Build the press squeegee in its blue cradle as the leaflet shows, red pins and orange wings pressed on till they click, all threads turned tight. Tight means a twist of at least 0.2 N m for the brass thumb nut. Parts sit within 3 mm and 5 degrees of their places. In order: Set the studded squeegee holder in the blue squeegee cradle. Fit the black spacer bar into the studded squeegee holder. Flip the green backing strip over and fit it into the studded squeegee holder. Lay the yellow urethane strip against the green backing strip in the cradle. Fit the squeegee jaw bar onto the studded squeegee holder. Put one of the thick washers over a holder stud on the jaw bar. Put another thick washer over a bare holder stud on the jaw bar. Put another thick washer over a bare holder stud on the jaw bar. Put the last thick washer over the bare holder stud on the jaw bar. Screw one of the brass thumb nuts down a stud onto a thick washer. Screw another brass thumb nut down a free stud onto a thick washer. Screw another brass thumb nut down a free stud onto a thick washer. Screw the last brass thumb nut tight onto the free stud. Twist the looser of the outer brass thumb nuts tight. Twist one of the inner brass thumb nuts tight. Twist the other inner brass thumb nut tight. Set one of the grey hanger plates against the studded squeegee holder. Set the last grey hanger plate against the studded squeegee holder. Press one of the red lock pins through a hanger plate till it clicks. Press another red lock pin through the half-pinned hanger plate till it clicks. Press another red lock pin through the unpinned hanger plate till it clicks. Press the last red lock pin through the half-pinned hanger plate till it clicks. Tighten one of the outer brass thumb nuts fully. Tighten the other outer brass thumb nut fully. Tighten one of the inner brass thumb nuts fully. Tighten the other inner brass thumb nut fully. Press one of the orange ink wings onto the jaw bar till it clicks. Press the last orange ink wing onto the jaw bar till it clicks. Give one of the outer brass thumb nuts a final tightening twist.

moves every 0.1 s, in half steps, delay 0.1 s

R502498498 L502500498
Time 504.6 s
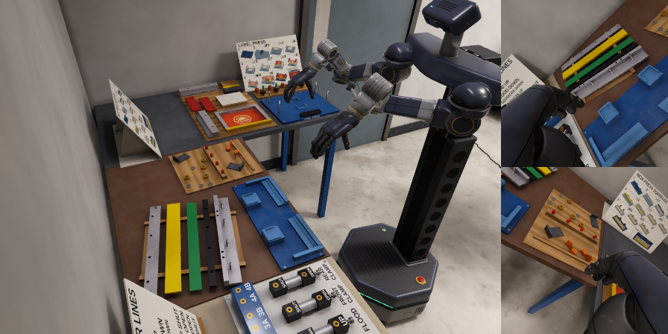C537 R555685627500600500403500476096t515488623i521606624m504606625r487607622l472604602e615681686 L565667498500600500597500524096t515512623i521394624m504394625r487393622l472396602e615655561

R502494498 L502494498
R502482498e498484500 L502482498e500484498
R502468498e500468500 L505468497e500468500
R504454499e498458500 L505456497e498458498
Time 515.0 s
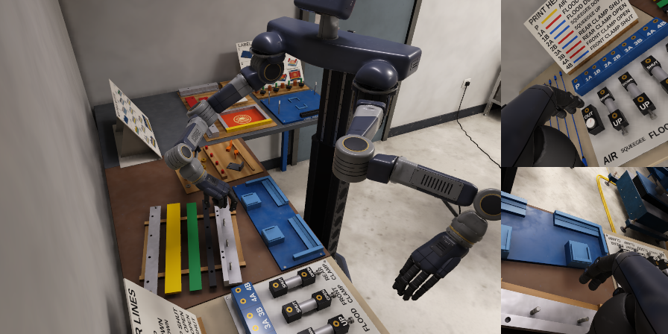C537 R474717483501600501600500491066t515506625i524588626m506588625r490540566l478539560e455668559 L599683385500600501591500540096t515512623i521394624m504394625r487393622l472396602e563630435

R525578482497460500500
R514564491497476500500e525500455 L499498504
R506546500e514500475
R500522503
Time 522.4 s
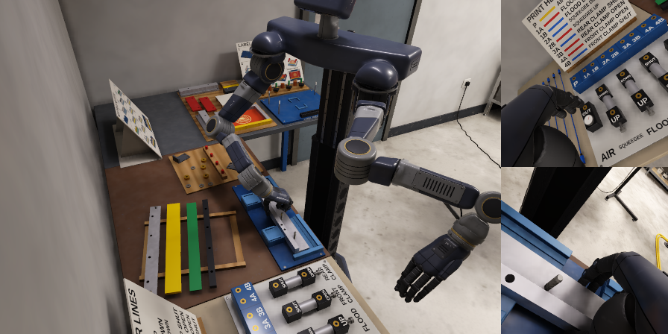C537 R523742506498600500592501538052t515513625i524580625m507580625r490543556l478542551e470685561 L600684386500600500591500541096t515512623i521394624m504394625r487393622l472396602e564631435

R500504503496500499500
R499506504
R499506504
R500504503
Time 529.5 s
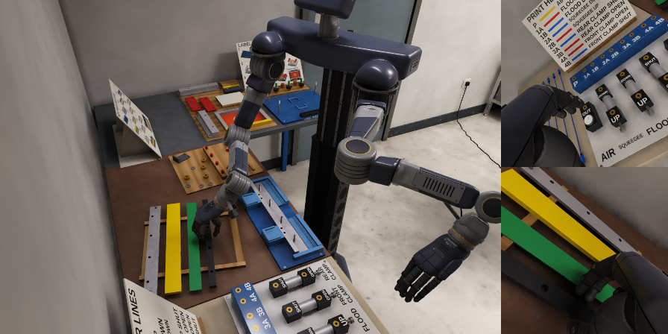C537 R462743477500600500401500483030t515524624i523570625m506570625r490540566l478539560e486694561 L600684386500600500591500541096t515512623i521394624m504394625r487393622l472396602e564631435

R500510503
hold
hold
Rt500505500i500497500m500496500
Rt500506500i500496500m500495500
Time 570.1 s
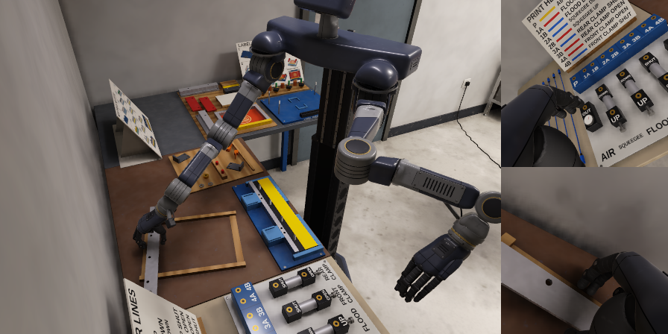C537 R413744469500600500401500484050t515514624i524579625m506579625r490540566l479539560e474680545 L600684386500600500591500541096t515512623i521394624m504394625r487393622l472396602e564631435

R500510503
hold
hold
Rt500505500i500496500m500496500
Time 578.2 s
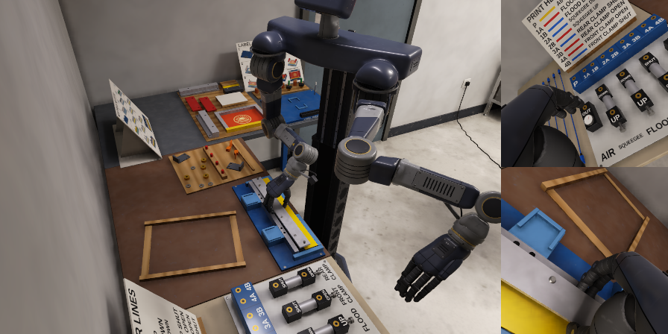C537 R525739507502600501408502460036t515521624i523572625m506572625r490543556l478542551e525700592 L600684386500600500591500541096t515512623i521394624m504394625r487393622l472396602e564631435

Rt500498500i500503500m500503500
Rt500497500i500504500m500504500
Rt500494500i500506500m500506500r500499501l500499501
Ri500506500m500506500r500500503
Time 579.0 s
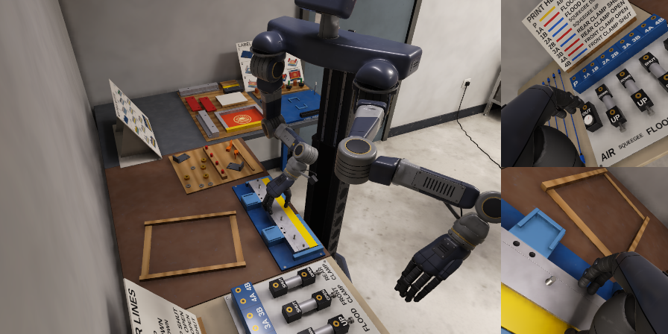C537 R525739507502600501408502460052t515514624i523582625m506580625r490541560l478540555e525700592 L600684386500600500591500541096t515512623i521394624m504394625r487393622l472396602e564631435

Rr500501503l501499504
Rm500500501r500500502l500500502
Rm500499501l500500501
Ri500499501
R500496503i500498500m500499500r500500501
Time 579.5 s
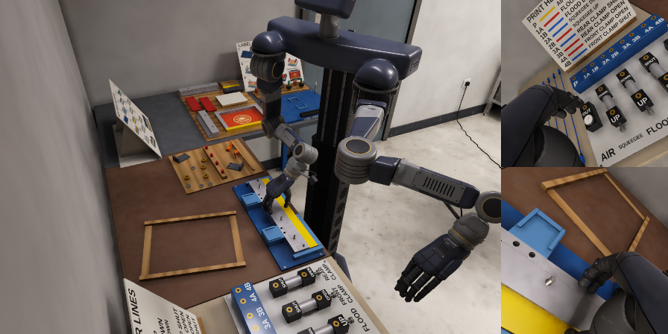C537 R525739507502600501408502460052t515514625i523581625m506581625r490541565l478539559e525700592 L600684386500600500591500541096t515512623i521394624m504394625r487393622l472396602e564631435

R500482503m500499500
R499466501m500499500
R499452501m500499500
R499450504
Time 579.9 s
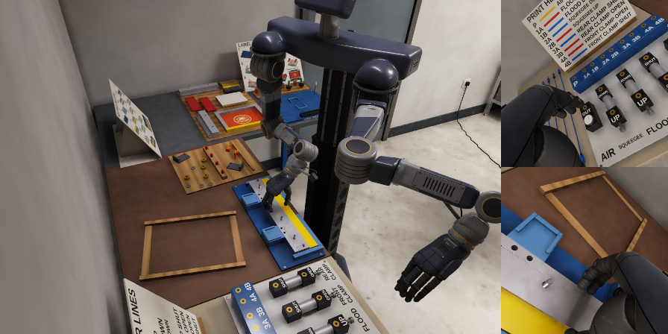C537 R525735507502600501408502460050t515514625i523579625m506580626r490541566l478539559e523700591 L600684386500600500591500541096t515512623i521394624m504394625r487393622l472396602e564631435

R499458504
R500472503
R500486503
hold
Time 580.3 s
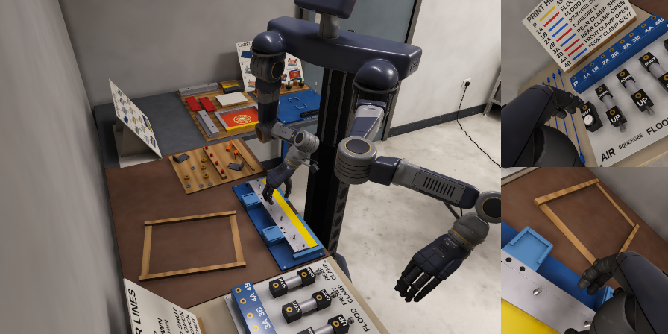C537 R525726507502600501408502460050t515514625i523579625m506580626r490541566l478539559e518701585 L600684386500600500591500541096t515512623i521394624m504394625r487393622l472396602e564631435

hold
hold
B494500500
B482500501
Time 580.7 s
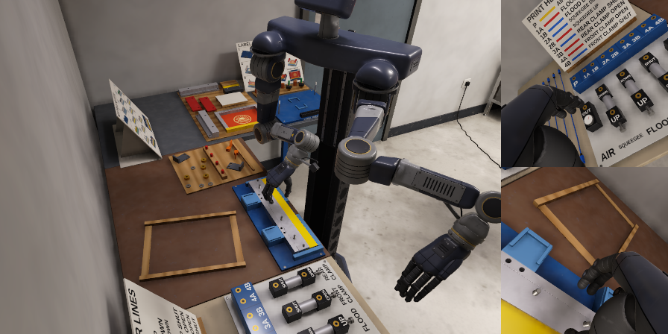C537 R525726507502600501408502460050t515514625i523579625m506580626r490541566l478539559e517701584 L600684386500600500591500541096t515512623i521394624m504394625r487393622l472396602e564631435

B467499501
B455499501
B446499502
B442499502
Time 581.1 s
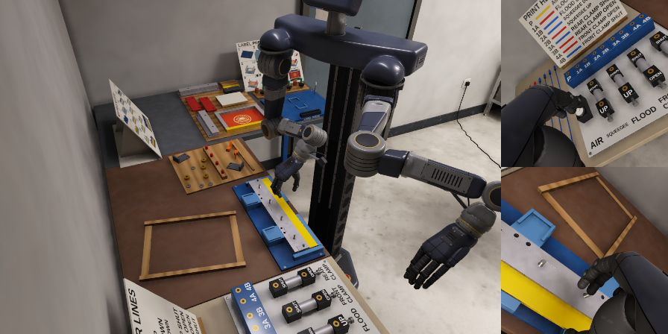C537 R536726519502600501409502460050t515514625i523579625m506580626r490541566l478539559e526701594 L611684397500600501591500541096t515512623i521394624m504394625r487393622l472396602e573631444

B442499502
B447499501
B456499501
B467499501
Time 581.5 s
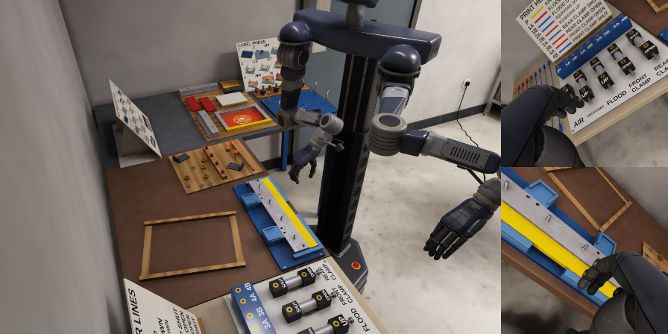C537 R553726538501600501409502459050t515514625i523579625m506580626r490541566l478539559e542701612 L629684417500600500591500541096t515512623i521394624m504394625r487393622l472396602e591631463

B481500501
hold
hold
hold
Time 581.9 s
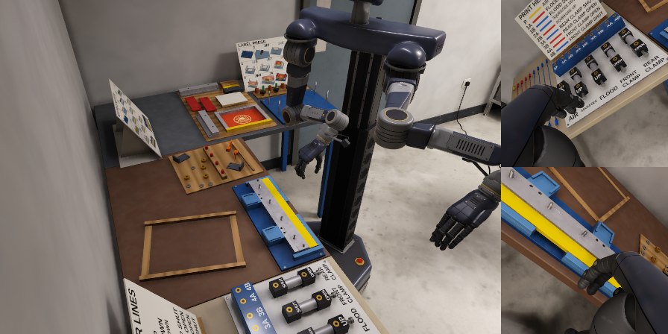C537 R558726543501600501409502459050t515514625i523579625m506580626r490541566l478539559e549701619 L634684422500600500591500542096t515512623i521394624m504394625r487393622l472396602e597631470

hold
hold
hold
hold
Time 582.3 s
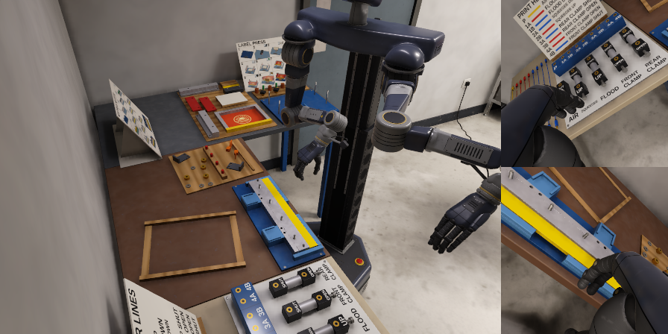C537 R557726542502600501409502459050t515514625i523579625m506580626r490541566l478539559e548701619 L633684421500600500591500541096t515512623i521394624m504394625r487393622l472396602e597631470

hold
hold
hold
E494499
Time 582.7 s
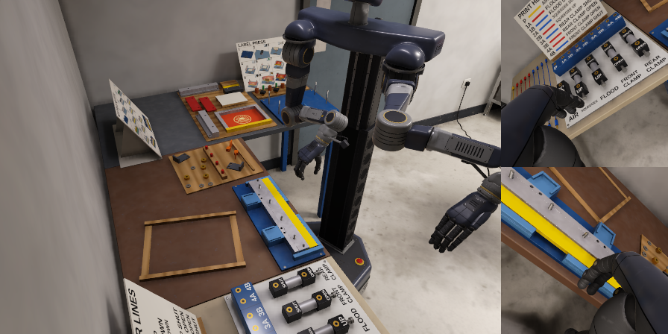C537 R557726542502600501409502459050t515514625i523579625m506580626r490541566l478539559e548701619 L634684421500600501591500542096t515512623i521394624m504394625r487393622l472396602e597631470

E474494
E445486
E422481
E418480
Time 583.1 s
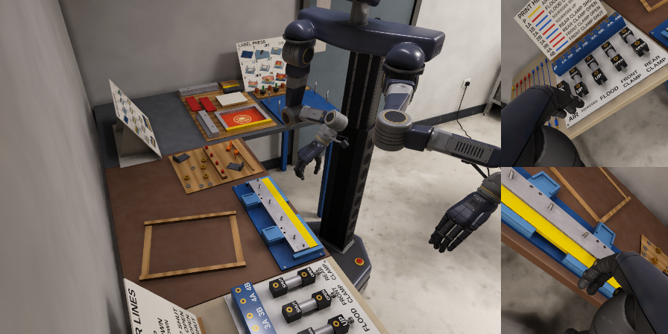C537 R558726542502600501409502459050t515514625i523579625m506580626r490541566l478539559e548701619 L634684421500600500591500541096t515512623i521394624m504394625r487393622l472396602e597631470

E437485
hold
hold
hold
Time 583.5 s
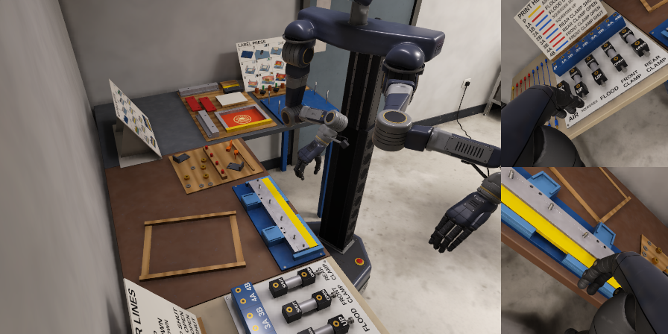C537 R557726542502600501409502459050t515514625i523579625m506580626r490541566l478539559e548701619 L634684421500600500591500541096t515512623i521394624m504394625r487393622l472396602e597631470

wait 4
Rt500499500i500502501m500498499
Rt500493501i498509502m499486493
Rt500484501i495518501m499471477
Rt500478499i494522498m500468459
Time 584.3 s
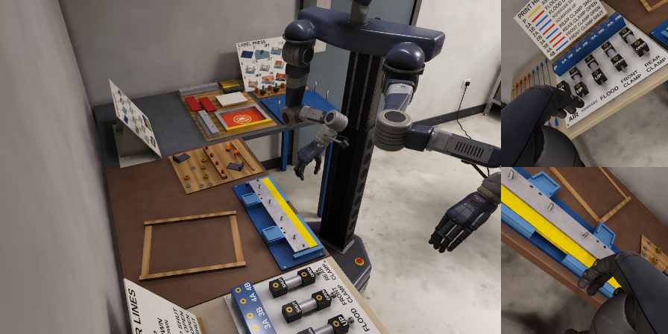C537 R557726542502600501409502459051t515512625i523582626m506575624r490541566l478539559e548701619 L634684421500600500591500541096t515512623i521394624m504394625r487393622l472396602e597631470

Rt501481497i494517496m500481461
Ri496509497m501493476
Rt500495499m501497491
Rm501499495
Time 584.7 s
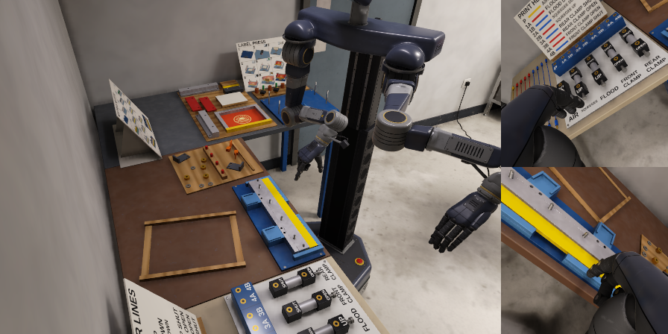C537 R557726542502600501409502459070t515490623i516605624m506545580r490541566l478539559e548701619 L634684421500600500591500541096t515512623i521394624m504394625r487393622l472396602e597631470

Rm500500496
hold
hold
hold
hold
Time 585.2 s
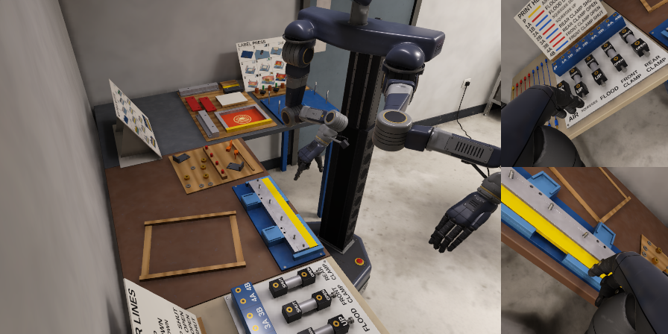C537 R557726542502600501409502459072t515488623i515606623m506544574r490541566l478539559e548701619 L634684421500600500591500541096t515512623i521394624m504394625r487393622l472396602e597631470

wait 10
R483496507500496500500t500509501i500489502
R459494509500490500500t500516501i500482499
R436496513498486499500t500515499i500484497
R416502517497482501500t500512494i500487489
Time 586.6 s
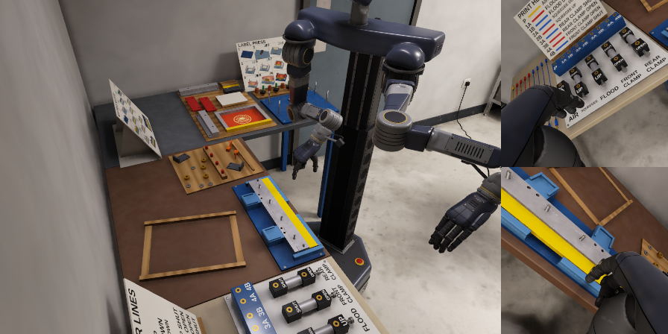C537 R552725543502600501411503454053t515500624i515591624m506544574r490541566l478539559e555700625 L634684421500600501591500541096t515512623i521394624m504394625r487393622l472396602e597631470

R398506519499478502500t501511486i501488484
R385508518499476502500t501510484i501489487
R381508519497476501500t501510488i501491493 L499498502
R381508519497474501500t500509496i500499500
